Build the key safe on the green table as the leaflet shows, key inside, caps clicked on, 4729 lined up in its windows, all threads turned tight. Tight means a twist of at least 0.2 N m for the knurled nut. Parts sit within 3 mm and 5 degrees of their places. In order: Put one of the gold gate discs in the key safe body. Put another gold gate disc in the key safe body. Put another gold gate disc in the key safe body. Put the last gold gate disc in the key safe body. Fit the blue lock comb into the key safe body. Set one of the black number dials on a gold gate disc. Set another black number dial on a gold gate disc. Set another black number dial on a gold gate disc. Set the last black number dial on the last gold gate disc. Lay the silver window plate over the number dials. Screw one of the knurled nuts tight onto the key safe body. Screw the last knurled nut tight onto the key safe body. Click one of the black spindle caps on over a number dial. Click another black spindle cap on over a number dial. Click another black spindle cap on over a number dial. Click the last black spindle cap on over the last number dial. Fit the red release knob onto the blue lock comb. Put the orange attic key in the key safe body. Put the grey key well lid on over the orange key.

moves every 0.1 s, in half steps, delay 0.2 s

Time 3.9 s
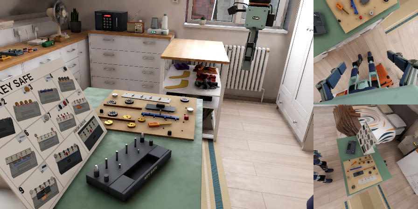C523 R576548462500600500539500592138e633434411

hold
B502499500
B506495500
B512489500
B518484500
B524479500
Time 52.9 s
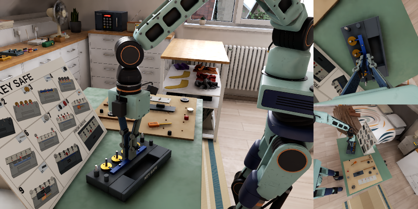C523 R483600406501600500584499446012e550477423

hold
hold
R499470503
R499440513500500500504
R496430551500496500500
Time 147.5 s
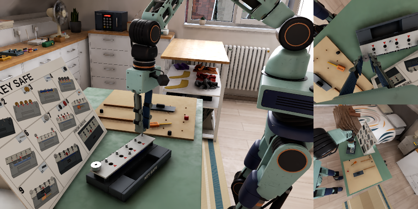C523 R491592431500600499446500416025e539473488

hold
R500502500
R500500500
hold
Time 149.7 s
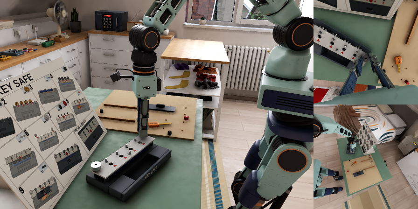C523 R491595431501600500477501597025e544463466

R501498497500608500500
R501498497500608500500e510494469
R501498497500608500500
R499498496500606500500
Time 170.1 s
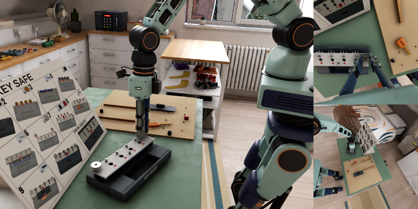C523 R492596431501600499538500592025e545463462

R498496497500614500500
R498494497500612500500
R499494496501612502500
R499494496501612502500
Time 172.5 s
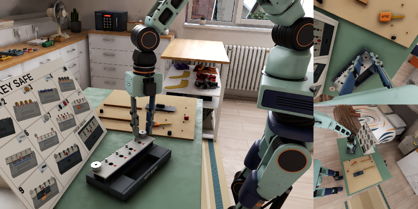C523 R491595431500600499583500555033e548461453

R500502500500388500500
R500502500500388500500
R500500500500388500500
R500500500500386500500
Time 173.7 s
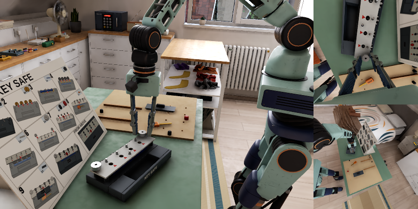C523 R491595431500600500401500512033e540469478

R500500500502386499500
R500502500500388500500
R500502500500388500500
R500500500500388500500
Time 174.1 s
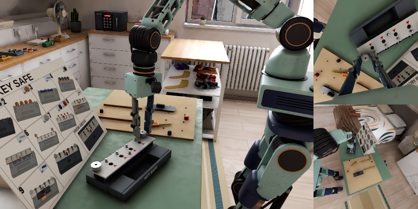C523 R491595431500600500433500426033e537474486

R500500500500394500467
R500500500500436500500
R500500500500476500500
hold
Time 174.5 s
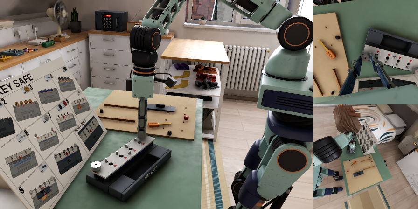C523 R491595431499600499504499400028e536479492

hold
hold
R500500500500508500500e499504503
R500500500500544500500e501496494
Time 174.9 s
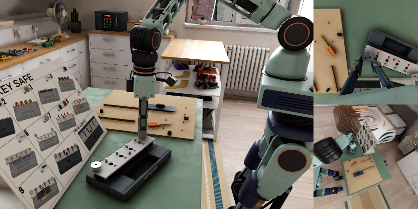C523 R491595431499600500509500400025e536480492

R500500500500584500500
R502500499500602500500
R501500497498604501500
R501500497498604501500
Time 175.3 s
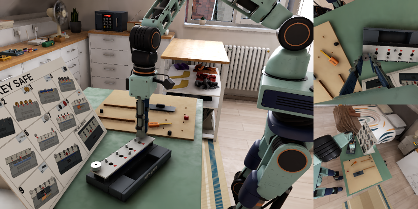C523 R491595431500600500467500406024e536478491

R501500497498606501500
R501500497500606500500
R501498497500606500500e508480473
R501498497500606500500
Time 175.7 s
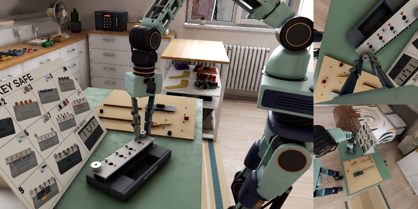C523 R491595431500600500410500457024e538473484

R499498496498606501500
R499498496498606501500
R498498497500604500500
R498498497500604500500
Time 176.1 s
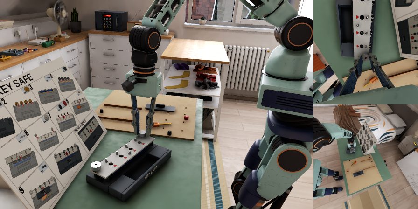C523 R492595431500600500406501535024e540468478

R498498497500604500500
R498498497499604503500
R498498497499606503500
R498498497500606500500
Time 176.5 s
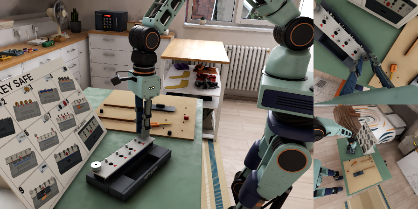C523 R492595431501600500450501586024e542465470

R498496497500606500500e510492469
R498496497500606500500
R498496497501606502500
R498496497501606502500
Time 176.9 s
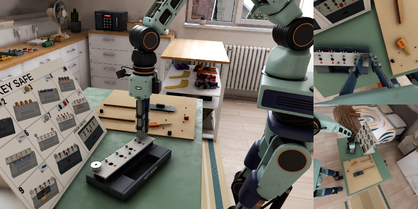C523 R492595431501600499527500596024e545463462

R498496497501606502500
R498496497500606500500
R498496497498600501500
R499496498499564503500
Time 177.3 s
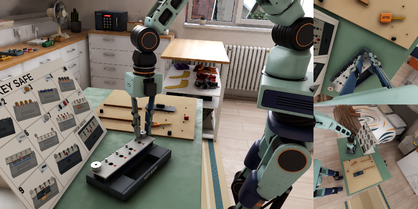C523 R492595431501600499592500540024e547461454

hold
hold
R499496498500502500500
hold
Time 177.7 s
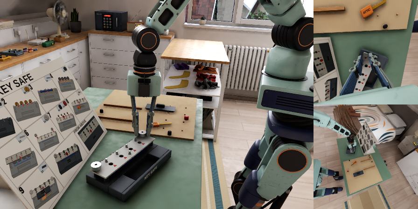C523 R491595431500600499600500504023e549461450

hold
R499496498500502500510
R499496498500502500508
hold
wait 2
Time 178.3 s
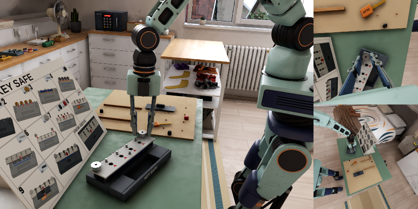C523 R491595430500600499600500503031e549461449

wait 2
R498476504
R490454514500502500500
R470452545500518500500
R449468574500534500497
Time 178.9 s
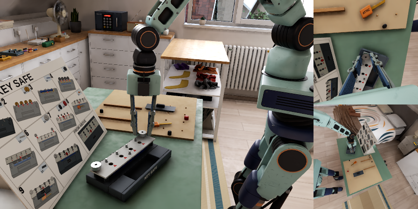C523 R491595431500600499600500503031e550460450

R434486591499542498497
R431496598499544498500
R431500598500542500500
R429500599501542502500e462538540
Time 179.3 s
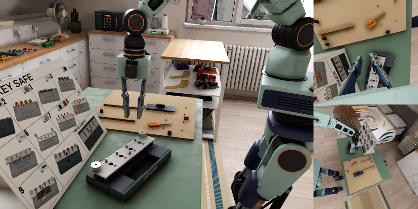C523 R481586445500600499598500482028e548460455

R429500599501544502500
R429500599501544502497
R429500599501544502500
R428504597501542502500
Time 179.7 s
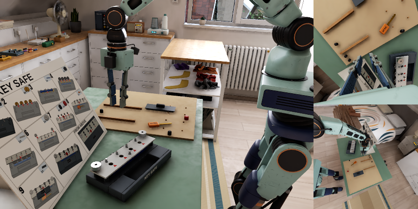C523 R466586466500600499587499451028e540468464

R437522589501540502500
R447540575501536502500
R466550545501522502500
R484548518
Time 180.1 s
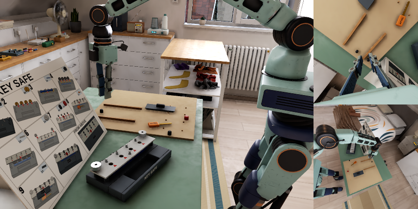C523 R452586484500600500570500429025e531484472

R493536505
R498522501
R500508500
hold
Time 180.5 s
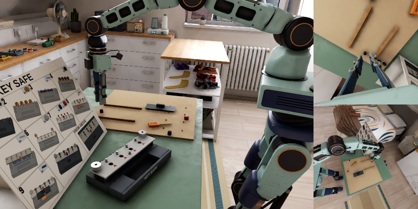C523 R446597493500600500560500420025e527496476

R500500500
hold
R500504500
R501516502
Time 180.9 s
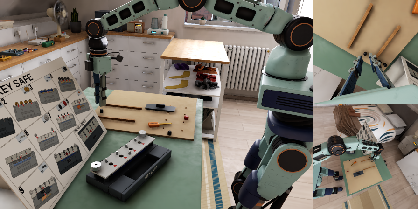C523 R446598493500600500560500420025e527496476

R502530503
R501534504
R499528503
R500518500
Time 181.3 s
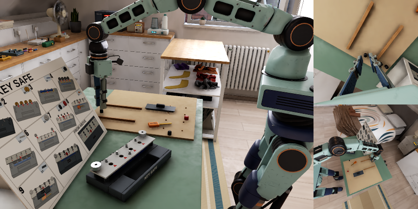C523 R447603493500600500560500420025e526498476

R502512499
R500506500
hold
hold
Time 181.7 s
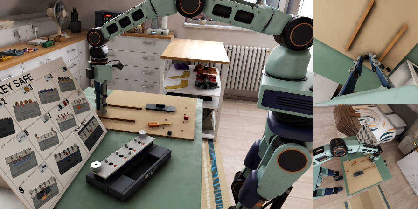C523 R447606493500600500560500420025e526500477

hold
R500500500500500500481
hold
hold
hold
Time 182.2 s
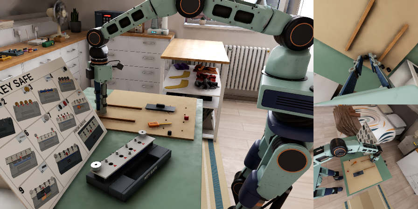C523 R447606494500600500560500420021e525501477

hold
hold
hold
hold
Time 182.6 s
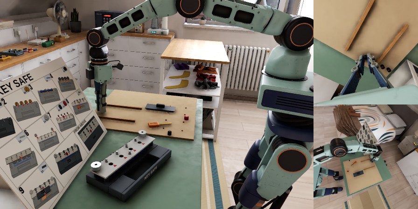C523 R447606494500600500560500420013e525501477

R500470500
R502438496
R510408483500498500500
R520402465499496498500
R536430432499492498500
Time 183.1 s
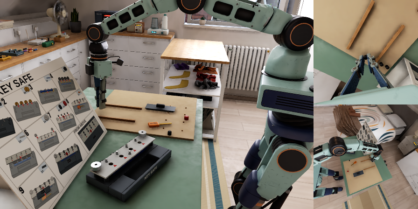C523 R447600493499600500560500420013e527496476

R553468401501486497500
R559492385502484499500
R556496380500484500500
R553500379499484498500
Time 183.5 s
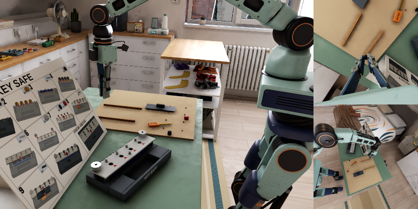C523 R454586480499600500565500424013e534479468

R548500378499484498500
R545502378501484497500
R545500378500484500500
R545500378499484498500
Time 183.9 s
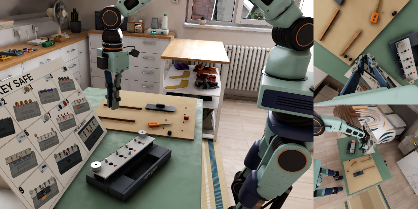C523 R466585453499600500574500433013e541469455

R543498381499486498500e523492455
R536500396499488498500e517498462
R529500418500490500500e516498467
R519500446500492500500
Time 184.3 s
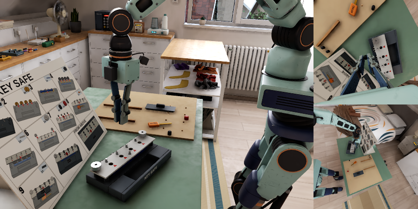C523 R476585427500600500581500442013e547466443

R512500468
R506502484497498499500
hold
hold
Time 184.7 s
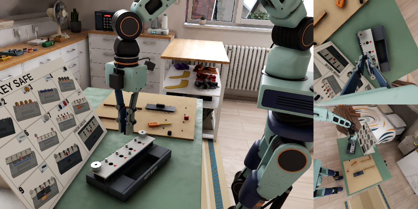C523 R480585414500600500584500446013e549466437

hold
R499520503
R499538506
R498540504
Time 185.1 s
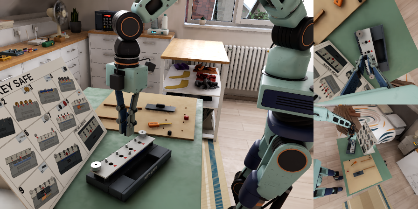C523 R480585413500600499585500447013e549466438

R498530501
R500520500
R500516500
hold
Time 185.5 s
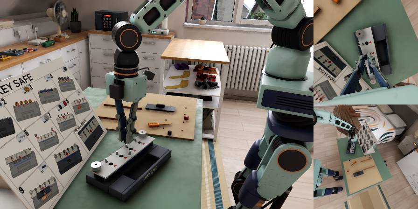C523 R480593414500600499585500447013e547470437

hold
hold
R500508500
R500514500
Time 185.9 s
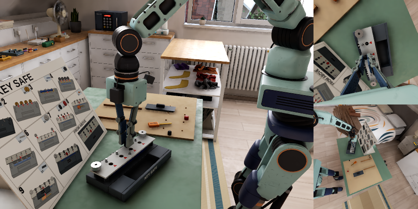C523 R480595414500600499585500447013e546471437

R500518500
R500520500
hold
hold
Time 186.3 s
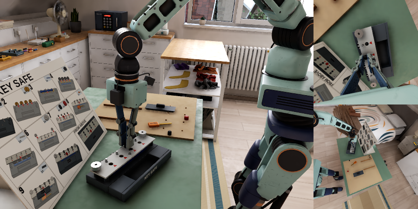C523 R480596414500600499585500447013e546471436

R500508500
R500496500
R500494500
hold
hold
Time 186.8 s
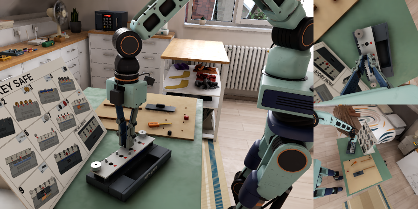C523 R480596414500600499585500447013e546471436

R500492500500500500510
R500492500500500500508
hold
R501502502
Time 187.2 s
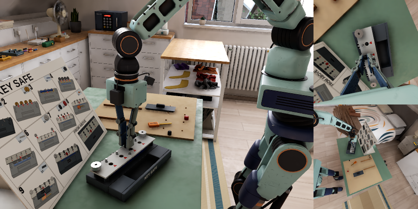C523 R480595414500600499585500447016e546471436

hold
hold
hold
R503476505
R512454514
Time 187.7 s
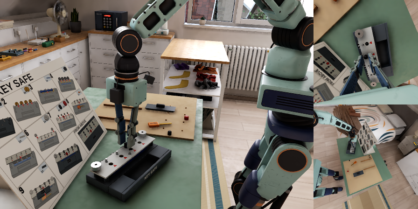C523 R480595414500600499585500447021e546471436

R536454538500506500500
R561470568500510500503
R575486585500512500500
R581494590502514499500
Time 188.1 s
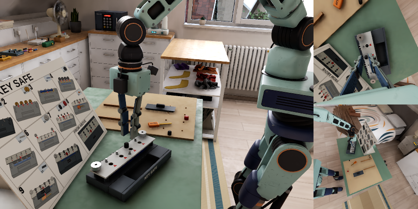C523 R484588418500600499584500445021e550464439

R582500589501514497500
R581504587501514497500
R575520582502512499500
R563538568502510499500
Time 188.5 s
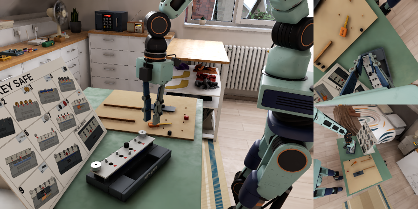C523 R498586434499600500579501439024e560451448

R540548545
R516548520
R503538505
R500524500
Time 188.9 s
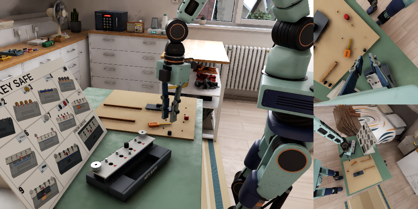C523 R514593451499600500573500432024e562448454

R500508500
hold
hold
R502516503500502500500
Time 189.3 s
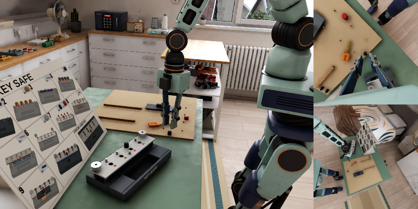C523 R515598452500600500573500432024e558452453

R503532505
R502534506
R499526503
R501518502
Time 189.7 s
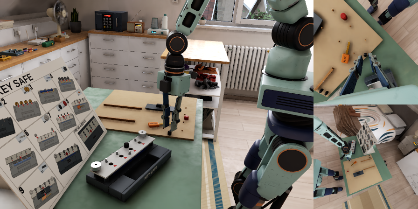C523 R515602453500600500573500432024e555454453

R500512500
hold
hold
hold
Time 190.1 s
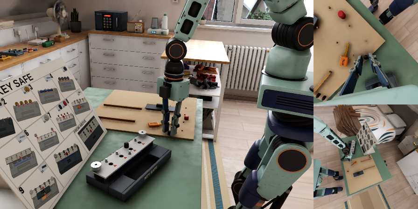C523 R515606453500600500573500432024e552456453

R500500500500500500483
hold
hold
hold
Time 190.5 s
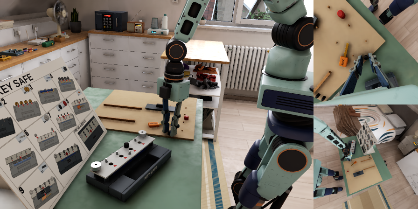C523 R515606453500600500573500432020e552456453

hold
hold
hold
hold
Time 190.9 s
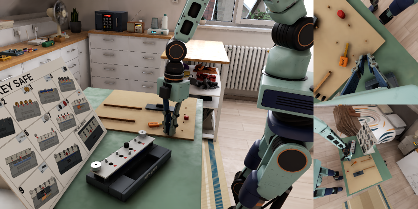C523 R515606453500600500573500432012e552456453

R500474500e517482508
R499446498e537466509
R494418492
R484408480
R460430452502494499500
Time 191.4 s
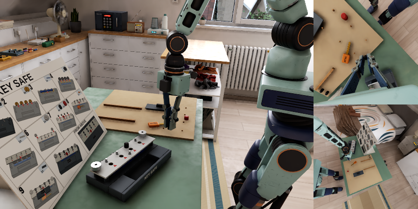C523 R515598453499600500573500432012e556453454

R437460425502490499500
R424486409501490497500
R421496409500490500500
R422500410498490501500
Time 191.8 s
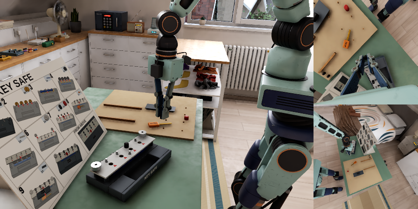C523 R505585441500600501576500435012e563448450

R423500408498490504500
R425500408499490503500
R429500413498490501500
R440502430498492501500
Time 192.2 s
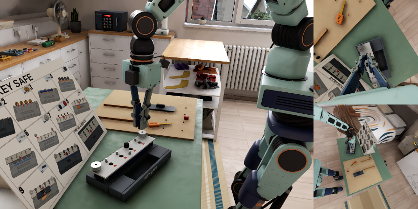C523 R488585421500600501581500441012e555459441

R454502447498494501500
R470500463
R481498476499498503500
R490500490
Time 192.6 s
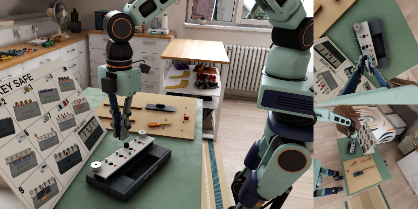C523 R476585407501600501584500445012e548471433

hold
R498500501498500501500
hold
hold
